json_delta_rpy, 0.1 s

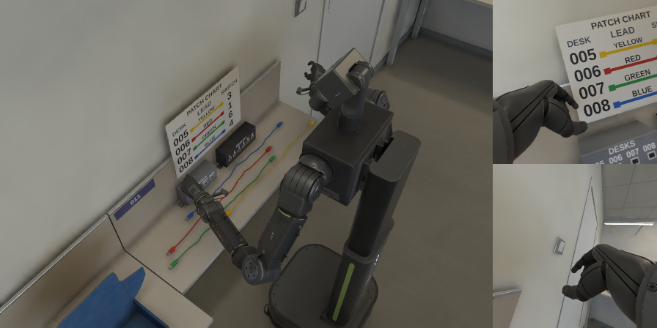R 441 -449 334, 72 -51 -47, 6 -63 77, 16, tips 13 19 105, 13 59 106, 5 36 62, -8 34 56, -18 33 50. L 537 214 188, 58 -51 -63, -77 -10 -63, 16, tips 13 -19 105, 13 -59 106, 5 -36 62, -8 -34 56, -18 -33 51. Base. Camera -285 932 1554, 39 -51 -77, -80 -59 -2

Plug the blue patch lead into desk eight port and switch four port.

{"right": {"position": {"x": 3.8, "y": 3.7, "z": -9.3}, "rotation": {"roll": -1.7, "pitch": 3.5, "yaw": 1.1}}, "left": {"position": {"x": -2.5, "y": 2.7, "z": -3.3}, "rotation": {"roll": 3.4, "pitch": 1.4, "yaw": 1.1}}}
